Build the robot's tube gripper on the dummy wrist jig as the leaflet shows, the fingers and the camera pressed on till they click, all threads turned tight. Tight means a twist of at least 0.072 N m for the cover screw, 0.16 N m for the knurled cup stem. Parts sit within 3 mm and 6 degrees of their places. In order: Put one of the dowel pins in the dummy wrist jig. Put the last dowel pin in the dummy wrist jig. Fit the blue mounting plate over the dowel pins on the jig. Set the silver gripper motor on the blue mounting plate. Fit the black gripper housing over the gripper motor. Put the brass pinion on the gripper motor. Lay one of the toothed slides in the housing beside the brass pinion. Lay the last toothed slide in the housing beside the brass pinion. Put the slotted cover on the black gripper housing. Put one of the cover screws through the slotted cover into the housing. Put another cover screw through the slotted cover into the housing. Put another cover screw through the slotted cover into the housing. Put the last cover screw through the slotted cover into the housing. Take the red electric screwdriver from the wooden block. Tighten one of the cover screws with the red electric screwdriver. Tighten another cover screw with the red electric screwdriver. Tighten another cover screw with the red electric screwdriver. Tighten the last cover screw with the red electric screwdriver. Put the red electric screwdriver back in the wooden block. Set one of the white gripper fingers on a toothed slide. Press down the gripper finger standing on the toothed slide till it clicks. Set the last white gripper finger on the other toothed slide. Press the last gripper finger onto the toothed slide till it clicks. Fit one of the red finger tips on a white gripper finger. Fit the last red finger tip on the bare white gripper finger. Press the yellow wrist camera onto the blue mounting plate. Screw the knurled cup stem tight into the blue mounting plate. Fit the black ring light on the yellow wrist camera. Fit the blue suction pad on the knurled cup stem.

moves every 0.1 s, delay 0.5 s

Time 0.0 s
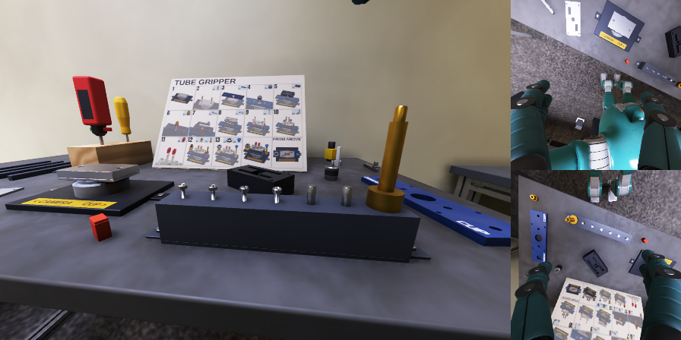C514 R508466298499600500403499474126t500425646i512574647m488574647e581423306 L423446279500600500597500526126t500575645i512426647m488426647e378423232 E484514

hold
R500497500e499502503 L500497500
R500491499501500500500e496504507 L500491499e501491498
R500484499e495500508 L501483498501500500500e501484497
R501477499e495494506 L501477498e502479497
R500471499501500500500e494490504 L500472498501500501500e503476498
R500473499e495487501 L500473499e503476498
R500476499e498484498 L501475499e503476496
R500478499501500500500e499483496 L501478499501500500500e502478496
R500478499e500482494 L500478499e502479495
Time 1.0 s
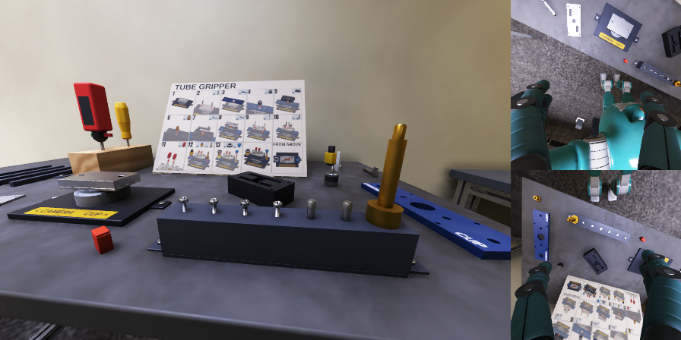C514 R508465297499600501403499474126t500425646i512574647m488574647e580429307 L424444278500600501597500526126t500575645i512426647m488426647e378424231 E484514

R500478499e500482493 L500478499e504478495
R500480499e500484492 L500480499e504479495
R500481500e501485491 L500481500e505480495
R500484501e500488490 L500484502e506482495
R500491503499500500500e500494490 L499490504499500500500e507484495
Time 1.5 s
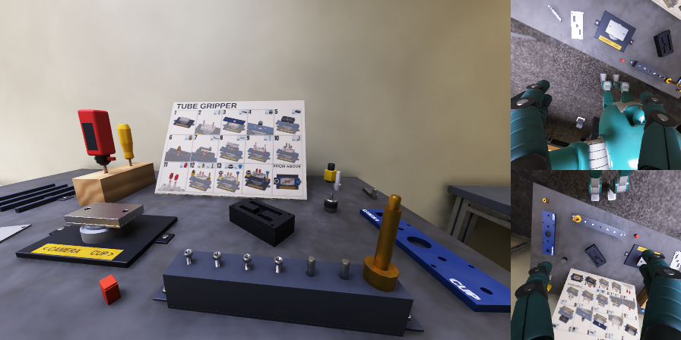C514 R509465295499600503403499474126t500425646i512574647m488574647e578435306 L425445275499600503597500526126t500575645i512426647m488426647e381426227 E484514

R499497504498500500500e499500492 L499497505498500499500e506488495
R499503504498500499500e497507499 L499504505498500499500
R499505502
R499501500500500500500 L499500501
hold
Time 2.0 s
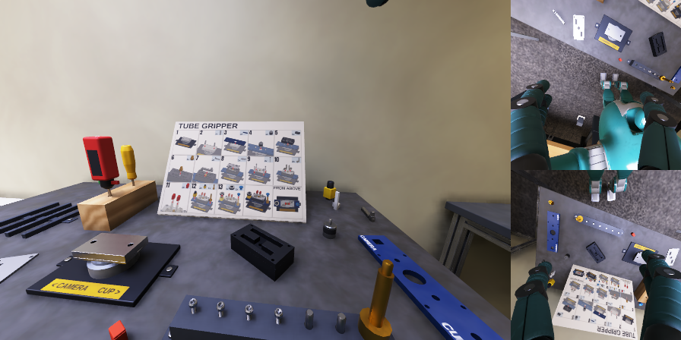C514 R509470293499600502403499474126t500425646i512574647m488574647e578442300 L425450274499600502597500526126t500575645i512426647m488426647e384429223 E484514

R501497498
E505507
E519529
E538557
E552579
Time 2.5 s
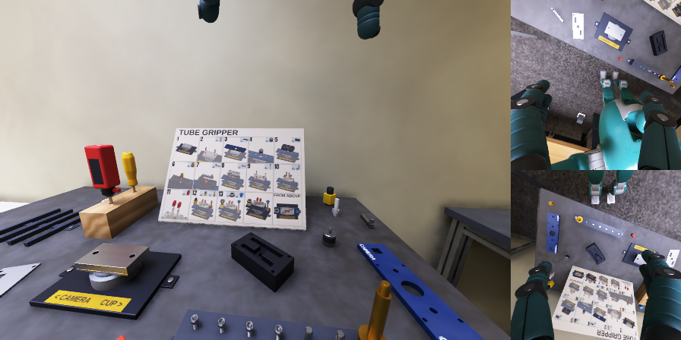C514 R509475295499600500403499474126t500425646i512574647m488574647e577447298 L424455276500600500597500526126t500575645i512426647m488426647e385431222 E484514

E554582
E540562
hold
hold
hold
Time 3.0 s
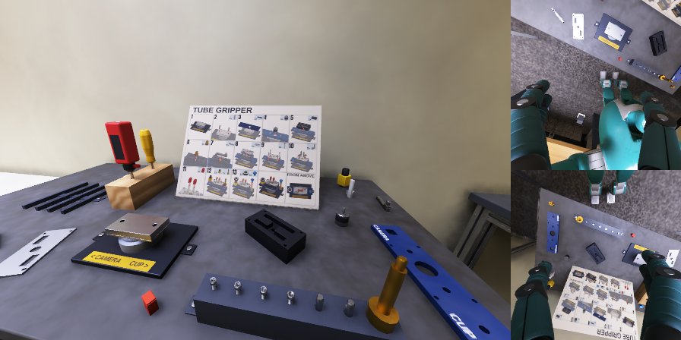C522 R515471293499600500401499484126t500425646i512574647m488574647e584444290 L429451283500600500599500516126t500575645i512426647m488426647e385428234 E490523

hold
hold
hold
R500500500500499500500t500501500i500499500m500499500
R500503498500493500500t500509500i500491500m500491500e503497497
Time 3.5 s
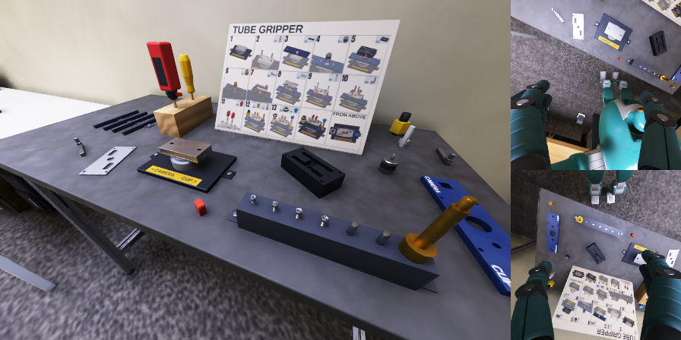C537 R526466291499600500400499501126t500425646i512574647m488574647e593438276 L440445295500600500600500499126t500575645i512426647m488426647e388422254 E500538

R500508496500485500500t500512500i500488500m500488500e506495495
R501518494500476500500t500511500i500489500m500489500e510495493
R501530492500469500500t500508499i500490499m500490499e513499493
R502543490500463500500t500507500i500489500m500489500e513513497
R502554488500460500500t500506500i500489500m500489500e511528503
R501560489500463501500t500506500i500488500m500488500e509536505
R501562491500467501500t500507500i500489500m500489500e508538505
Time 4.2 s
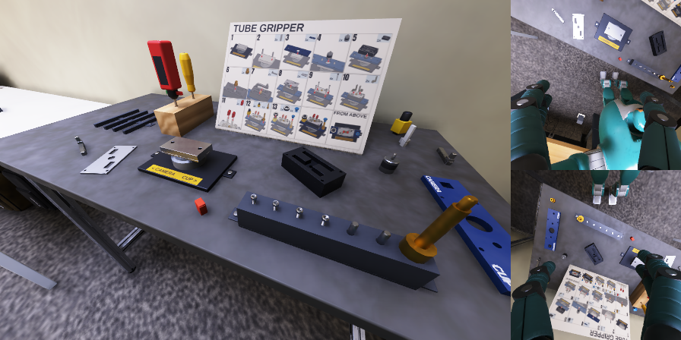C537 R526467290499600500401499489116t500433646i512566647m488566647e595437275 L440445295500600500600500499126t500575645i512426647m488426647e388422254 E500538

R501560493500472500500t500508500i500489500m500489500
R500558494500477500500t500508500i500488500m500488500
R500550496500485501500t500509500i500488500m500488500
R500542497500492500500t500509500i500488500m500488500
R500532498501496500500t500509500i500488500m500488500
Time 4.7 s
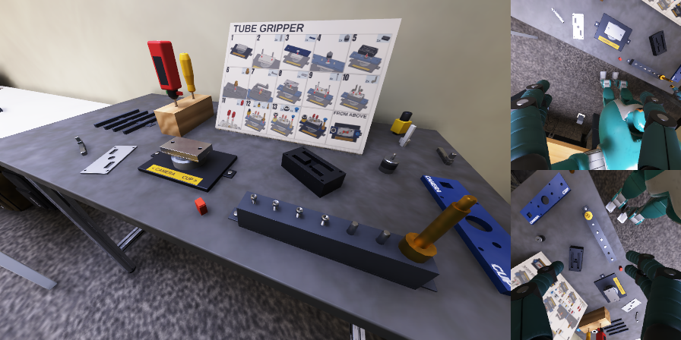C537 R527493285499600500429500429088t500444646i512549647m488549647e601447275 L440445295500600500600500499126t500575645i512426647m488426647e388422255 E500538

R500521500t500510500i500487500m500487500
R500510500t500512500i500487500m500487500
Rt500512500i500494500m500494500
Rt500513500i500495500m500495500
Rt500513500
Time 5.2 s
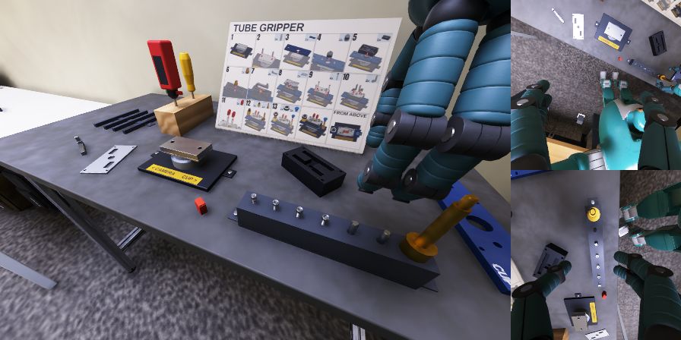C537 R527523282499600500460499408059t500456646i512532647m488532647e602465276 L440445295500600500600500499126t500575645i512426647m488426647e388422255 E500538

Rt500504499i500495499m500495499
Rt500513495i500488496m500488496
R500504500t500505499i500497499m500497499
R500513500499500500500t500511497i500494498m500494498
R500521500t500497502i500504502m500504502
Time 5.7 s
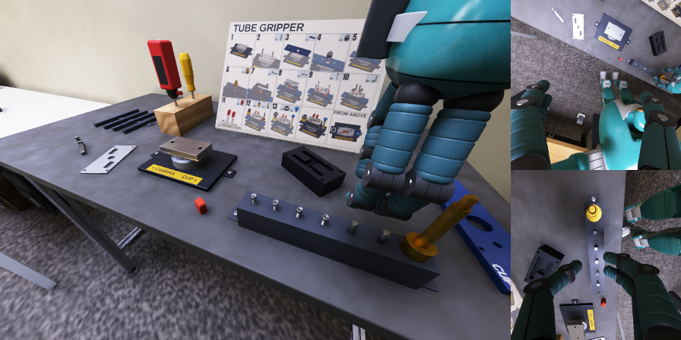C537 R527528282499600501461500408029t500473646i512518647m488518647e602469276 L440445295500600500600500499126t500575645i512426647m488426647e388422255 E500538

R500527500t500497502i500505502m500505502
R500526500
R500520500
R500513500i500502500
Rm500501500
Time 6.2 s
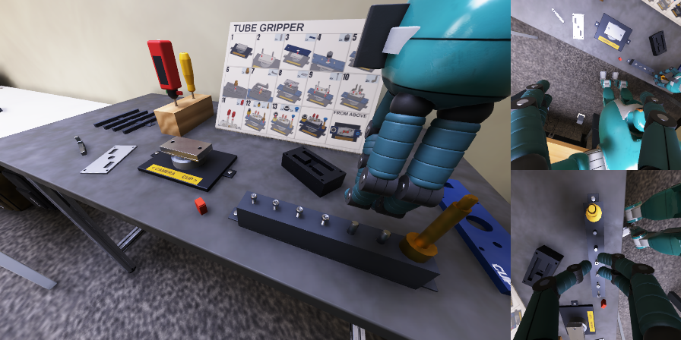C537 R527531282499600500461500408007t500486644i512511645m488511645e602471276 L440445295500600500600500499126t500575645i512426647m488426647e388422255 E500538

hold
hold
Rt500505499i500495498
hold
hold
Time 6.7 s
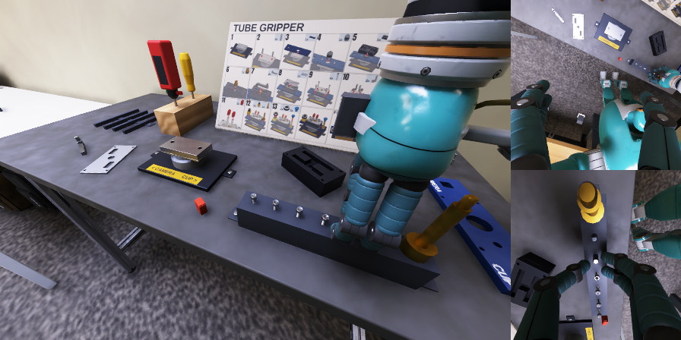C537 R527543282499600500461499408015t500483645i512515647m488515647e602478275 L440445295500600500600500499126t500575645i512426647m488426647e388422255 E500538

Rt500504499i500496499
Rt500504499i500496499
Rt500504499i500496499
Rt500504499i500496499
Ri500496498
hold
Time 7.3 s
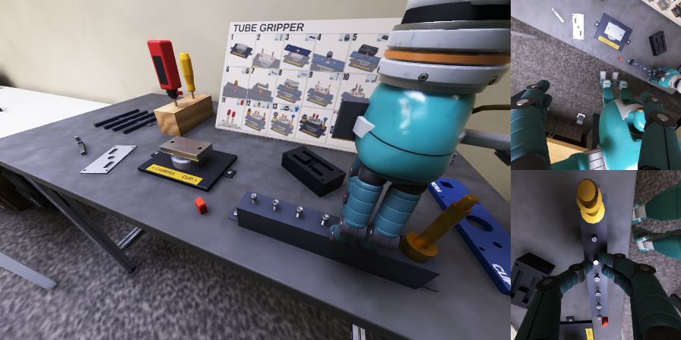C537 R527543282499600500461499408009t500487645i512512645m488516647e602478275 L440445295500600500600500499126t500575645i512426647m488426647e388422255 E500538

Ri500496498
hold
hold
R500497500
R500493500
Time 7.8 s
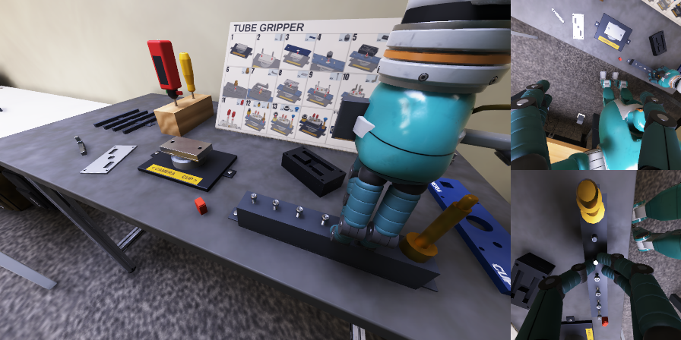C537 R527543282499600500461499408005t500491644i512509645m488516647e602478275 L440445295500600500600500499126t500575645i512426647m488426647e388422255 E500538

R500489500
R500485500
R500481500
R500478500
R500476500
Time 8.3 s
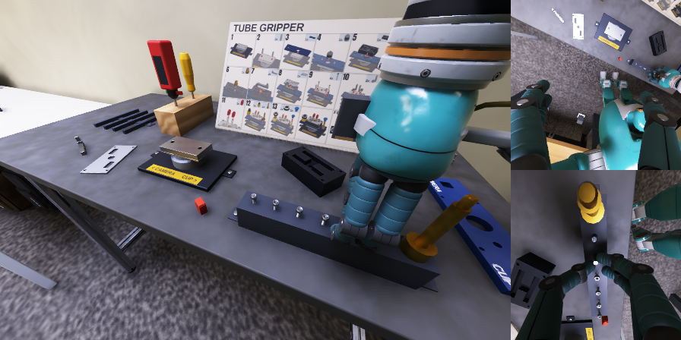C537 R527542282499600500461499408004t500491644i512509644m488516647e602478275 L440445295500600500600500499126t500575645i512426647m488426647e388422255 E500538

R500476501
R500478501
R500482500
R500490500
R500497500
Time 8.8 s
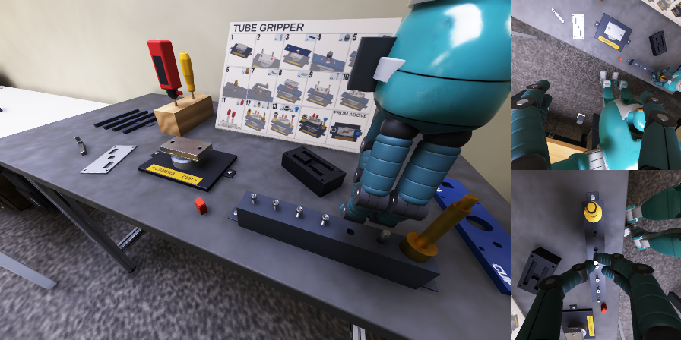C537 R527532282499600500461499408004t500491644i512509644m488516647e603472276 L440445295500600500600500499126t500575645i512426647m488426647e388422255 E500538

hold
hold
B500501500
B501503498
B502506496
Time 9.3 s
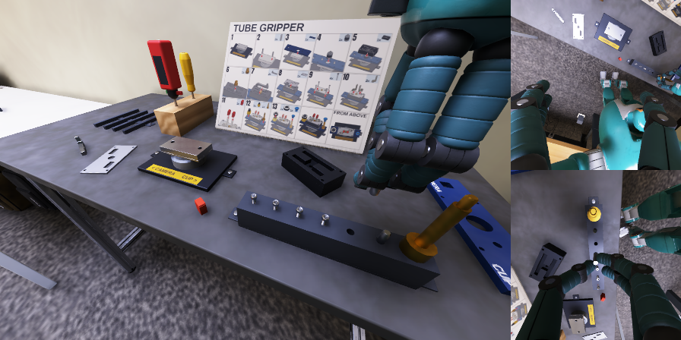C537 R527523282499600500461499408004t500491644i512509644m488516647e603466276 L440445295500600500600500499126t500575645i512426647m488426647e388422255 E500538

B503509495
B505513493
B506516491
B507519490
B508522488
B508524487
B509526485
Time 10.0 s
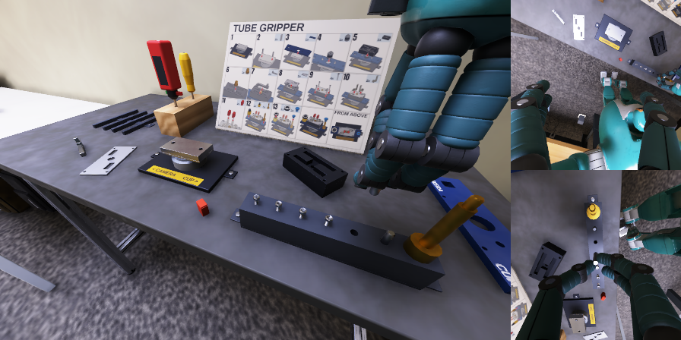C537 R527523282499600500461499408004t500491644i512509644m488516647e602466276 L440445295500600500600500499126t500575645i512426647m488426647e388422255 E500538

B510529484
B512531483
B512533482
B512534481
B513535480
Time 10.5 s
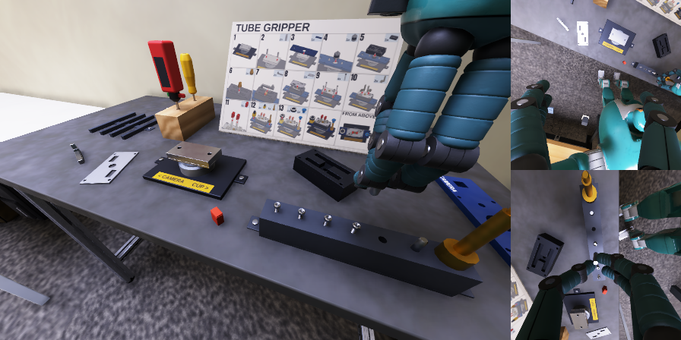C537 R527523282499600500461499408004t500491644i512509644m488516647e602466276 L440445295500600500600500499126t500575645i512426647m488426647e388422255 E500538

B514536480
B514537479
B514538479
B514539479
B514538479
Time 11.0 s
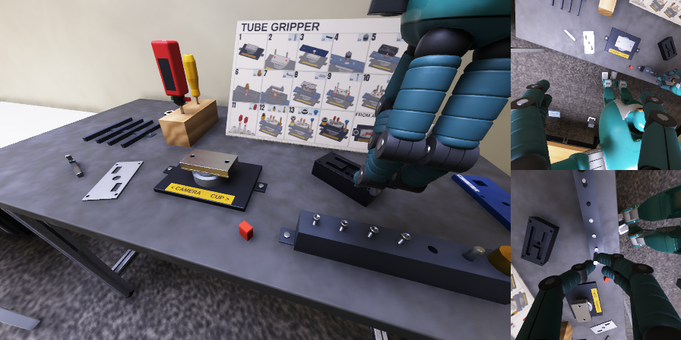C537 R527523282499600500461499408004t500491644i512509644m488516647e603466276 L440445295500600500600500499126t500575645i512426647m488426647e388422254 E500538

B513538479
B513537479
B513536479
B513535480
B513534482
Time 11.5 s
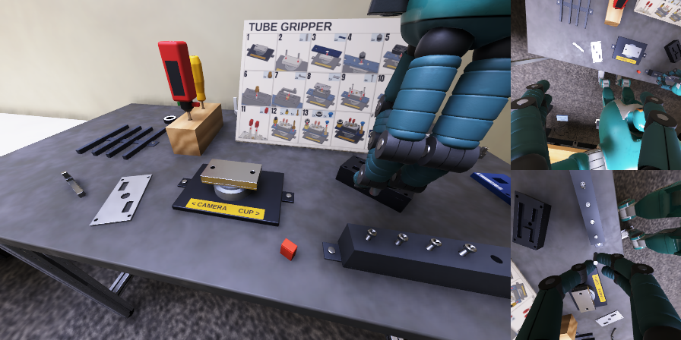C537 R527523282499600500461499408004t500491644i512509644m488516647e603466276 L440445295500600500600500499126t500575645i512426647m488426647e388422255 E500538

B512532483
B511530483
B510528484
B509526485
B508523487
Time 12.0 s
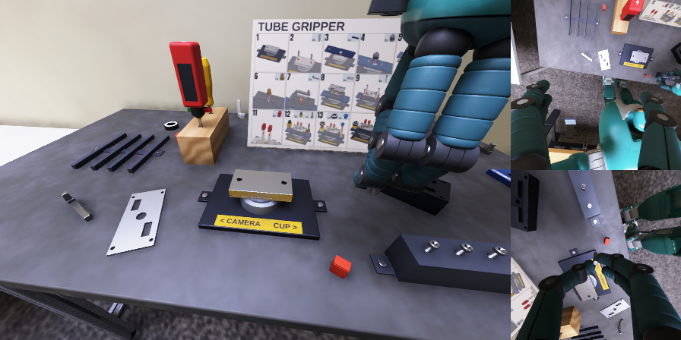C537 R527523282499600500461499408004t500491644i512509644m488516647e603466276 L440445295500600500600500499126t500575645i512426647m488426647e388422255 E500538

B507521489
B507518490
B506515492
B504512493
B503509495
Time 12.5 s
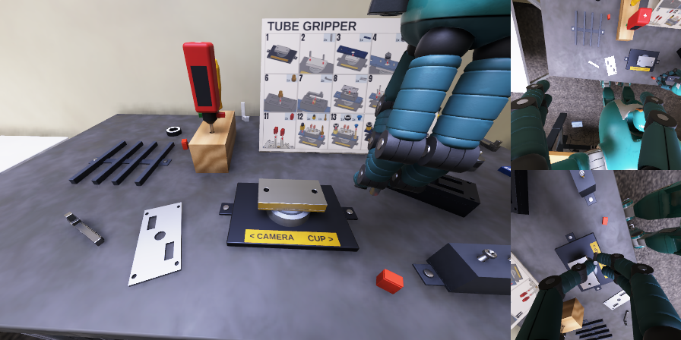C537 R527523282499600500461499408004t500491644i512509644m488516647e603466276 L440445295500600500600500499126t500575645i512426647m488426647e388422255 E500538

B502505497
hold
hold
hold
hold
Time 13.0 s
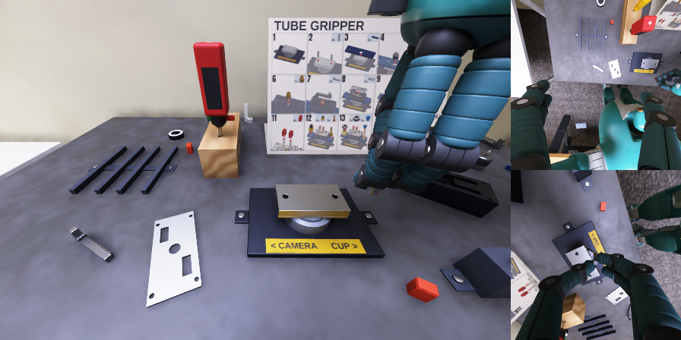C537 R527523282499600500461499408004t500491644i512509644m488516647e603466276 L440445295500600500600500499126t500575645i512426647m488426647e388422254 E500538

hold
hold
hold
R501500507500498500500
R501501515501496500500
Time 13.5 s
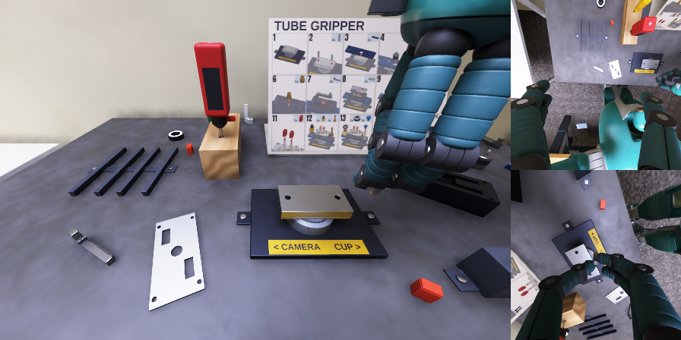C537 R527523282499600500461499408004t500491644i512509644m488516647e602466276 L440445295500600500600500499126t500575645i512426647m488426647e388422255 E500538

R501509521501494500500
R501518523501494501500
R501523520501495501500
R500523515501495500500
R500520508501497500500
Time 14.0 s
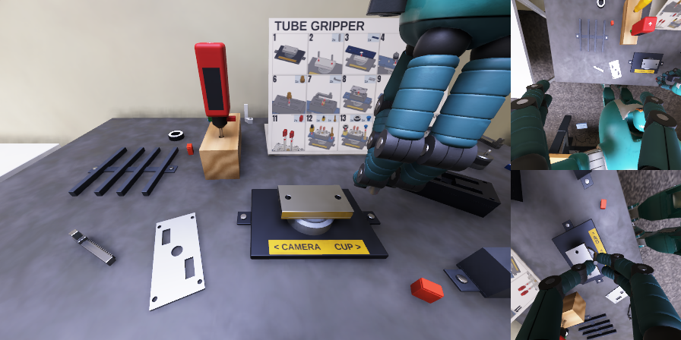C537 R527523283499600500462499407004t500491644i512509644m488516647e603466276 L440445295500600500600500499126t500575645i512426647m488426647e388422255 E500538

R500515503
R500508500
R500503499
hold
hold
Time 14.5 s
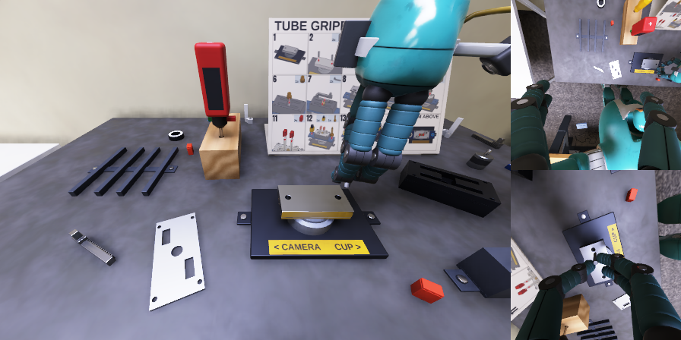C537 R528532294498600501472500404004t500491644i512509644m488516647e602472276 L440445295500600500600500499126t500575645i512426647m488426647e388422255 E500538

R500501500501500500500
R499502501
hold
hold
hold
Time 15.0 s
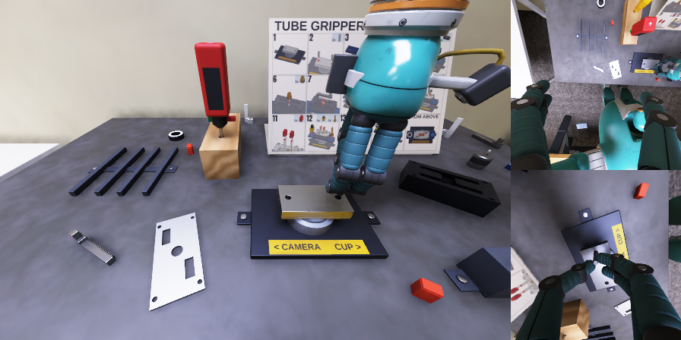C537 R528537295498600502472501404004t500491644i512509644m488516647e602474276 L440445295500600500600500499126t500575645i512426647m488426647e388422255 E500538

R500501499
hold
R501502500
R500502500
R500503500
R500504500
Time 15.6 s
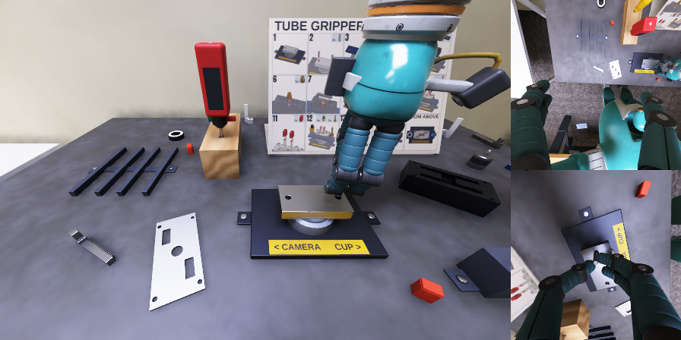C537 R528537295498600502472502404004t500491644i512509644m488516647e602474276 L440445295500600500600500499126t500575645i512426647m488426647e388422255 E500538

R500506500
R500507500
R500505500
R500503500
hold
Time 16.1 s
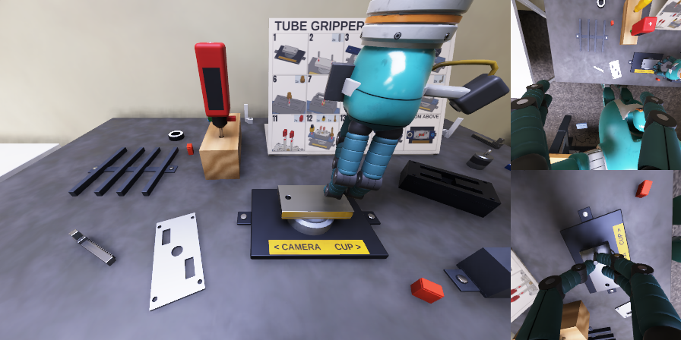C537 R528539295498600502472502404004t500491644i512509644m488516647e602475276 L440445295500600500600500499126t500575645i512426647m488426647e388422255 E500538

hold
R500500500t500502499i500497499
R500499500t500501500i500499500
Rt500499500i500501500m500501500
Rt500498500i500502500m500503500
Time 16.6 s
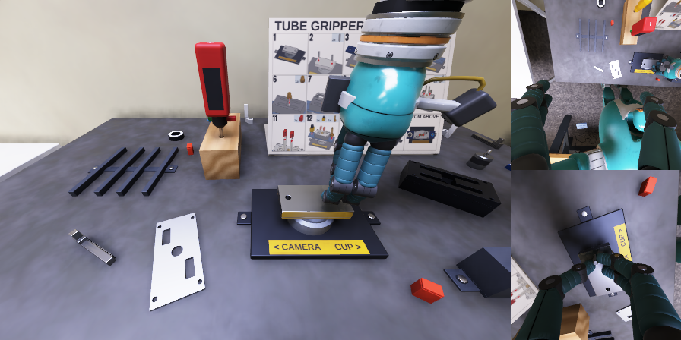C537 R528541295498600502472502404004t500491644i512509644m488516647e602477276 L440445295500600500600500499126t500575645i512426647m488426647e388422255 E500538

Rt500497500i500502500m500502500
Rt500498500m500499500
Rt500497500i500501500m500499500
R500499500t500496501i500502501
R500491500i500503502
R502482499t500497501i500504502m500499500
R513477496500503499500
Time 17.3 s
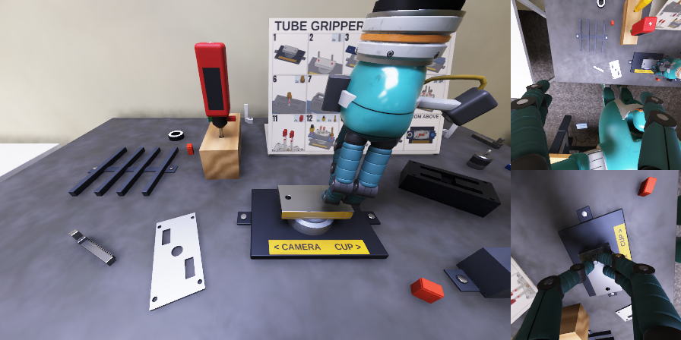C537 R528541295498600502472502404008t500489644i512511644m488518647e602476276 L440445295500600500600500499126t500575645i512426647m488426647e388422255 E500538

R527476493500506499500
R541479490500508500500
R552485486499510500500
R557489484499510500500
R557491484499510500500
